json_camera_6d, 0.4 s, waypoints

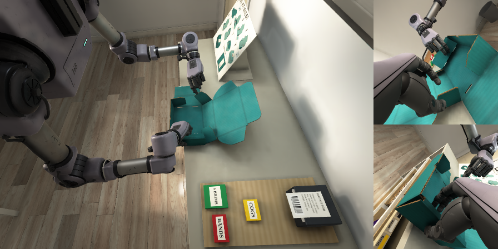R -9 60 818, 42 44 79, 0 -87 49, 38, tips 15 20 125, 23 74 125, 5 73 125, -11 40 66, -27 38 60. L 57 -174 904, 40 76 51, 23 -62 75, 18, tips 15 -24 125, 22 -70 126, 5 -44 74, -11 -40 66, -27 -38 60. Base. Camera 1559, -8 -55 -83
{"right": {"position": [-0.009, 0.060, 0.818], "rotation": [-0.909, 0.206, 0.363, -0.002, -0.872, 0.490], "gripper": 0.038, "thumb": [0.015, 0.020, 0.125], "index": [0.023, 0.074, 0.125], "middle": [0.005, 0.073, 0.125], "ring": [-0.011, 0.040, 0.066], "little": [-0.027, 0.038, 0.060]}, "left": {"position": [0.057, -0.174, 0.904], "rotation": [-0.887, 0.180, 0.426, 0.232, -0.623, 0.747], "gripper": 0.018, "thumb": [0.015, -0.024, 0.125], "index": [0.022, -0.070, 0.126], "middle": [0.005, -0.044, 0.074], "ring": [-0.011, -0.040, 0.066], "little": [-0.027, -0.038, 0.060]}, "base": [0.000, 0.000, 0.000]}

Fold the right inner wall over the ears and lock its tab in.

{"right": {"position": [-0.009, 0.060, 0.819], "rotation": [-0.909, 0.207, 0.363, -0.002, -0.871, 0.490], "gripper": 0.034, "thumb": [0.015, 0.023, 0.124], "index": [0.023, 0.072, 0.125], "middle": [0.005, 0.073, 0.125], "ring": [-0.011, 0.040, 0.067], "little": [-0.027, 0.038, 0.060]}, "left": {"position": [0.060, -0.164, 0.913], "rotation": [-0.916, 0.342, 0.208, -0.014, -0.547, 0.837], "gripper": 0.018, "thumb": [0.015, -0.024, 0.125], "index": [0.022, -0.070, 0.125], "middle": [0.005, -0.044, 0.074], "ring": [-0.011, -0.040, 0.066], "little": [-0.027, -0.038, 0.059]}, "base": [0.000, 0.000, 0.000]}
